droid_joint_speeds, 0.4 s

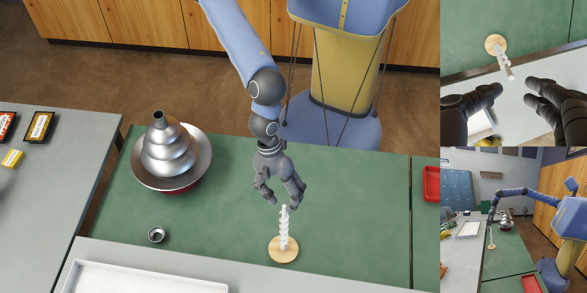R joints 107 2 -106 61 -64 20 62, 982 202 343, 19 28 -94, -8 96 27, 34, tips 0 -29 177, 15 27 178, -15 27 178. Torso joints 653. Base. Camera 1595 496 1560, -46 -36 -81, -50 86 -10

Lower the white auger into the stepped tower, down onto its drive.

[-0.01, 0.00, 0.00, 0.00, 0.01, -0.01, 0.00, 0.79, 0.000, 0.006, 0.000, 0.000, -0.004, 0.000, 0.000, 0.000, 0.000, 0.000, 0.000, 0.000, 0.000]
